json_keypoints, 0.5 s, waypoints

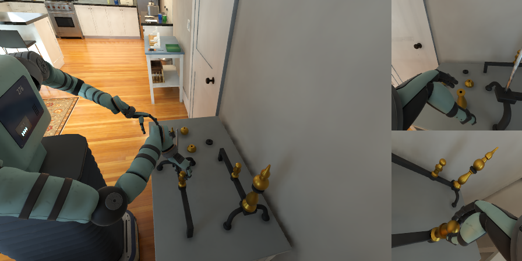R 520 -102 932, 0 -1 -100, 68 -73 0, 26, tips 9 20 105, 18 58 106, 3 57 106. L 425 204 951, 32 -56 -77, -87 -50 0, 73, tips 13 3 105, 18 -82 106, 3 -82 106. Base. Camera 401 -538 1552, 27 72 -64, 95 -30 6
{"right": {"points": [520.3, -100.8, 1051.5, 504.5, -84.9, 931.5, 535.5, -118.3, 931.6], "thumb": [9.2, 19.6, 104.5], "index": [18.5, 58.3, 105.5], "middle": [2.8, 57.3, 105.9]}, "left": {"points": [386.1, 271.1, 1042.7, 384.4, 181.2, 950.8, 464.7, 227.3, 950.9], "thumb": [12.8, 3.5, 104.9], "index": [17.8, -81.6, 105.6], "middle": [3.3, -81.9, 105.6]}, "base": [0.0, 0.0, 0.000]}

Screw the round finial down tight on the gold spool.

{"right": {"points": [521.1, -100.9, 1051.7, 491.4, -98.3, 931.9, 549.8, -103.6, 931.6], "thumb": [11.7, 13.7, 104.5], "index": [18.5, 64.8, 105.5], "middle": [3.2, 65.2, 105.4]}, "left": {"points": [386.1, 271.3, 1042.7, 384.5, 181.5, 950.7, 464.7, 227.5, 950.8], "thumb": [12.8, 3.8, 105.0], "index": [17.7, -81.5, 105.6], "middle": [3.4, -82.1, 105.6]}}
